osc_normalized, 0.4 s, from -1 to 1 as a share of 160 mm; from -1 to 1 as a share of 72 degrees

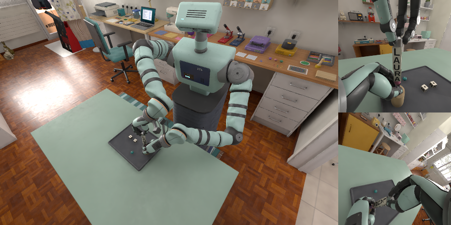R 581 -9 178, 0 0 -100, 41 -91 0, 7, tips 11 28 104, 19 48 105, 3 49 105. L 581 -13 65, -7 -71 -71, -100 9 0, 6, tips 12 -29 104, 18 -46 105, 3 -48 106. Base. Camera 819 331 718, -55 -42 -73, -57 82 -5

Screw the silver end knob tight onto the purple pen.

[0.004, 0.000, 0.095, 0.000, 0.000, 0.000, 0.66, 0.007, -0.028, 0.003, 0.001, 0.035, 0.003, -0.001, 0.028, 0.003, -0.002, 0.005, 0.003, 0.000, 0.000, 0.000, 0.69, -0.004, 0.026, 0.002, -0.003, -0.032, 0.003, -0.005, -0.028, 0.002, 0.000, 0.000, 0.000]
